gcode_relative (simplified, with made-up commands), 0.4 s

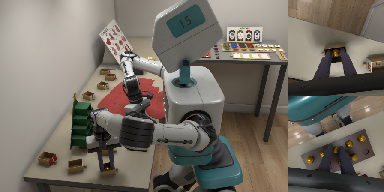R 238 -71 825, -19 17 -97, 65 76 1, 20. L 401 155 823, 0 -1 -100, 97 23 0, 28. Base. Camera 255 989 1649, -2 -86 -50, -100 4 -3

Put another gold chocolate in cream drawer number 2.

T1 G91 G1 X23.5 Y-29.5 Z31.3 A-0.1 B0.4 C-5.7 S18.4
T2 G91 G1 X-9.6 Y-17.3 Z35.3 A0.4 B0.1 C-4.7 S27.8
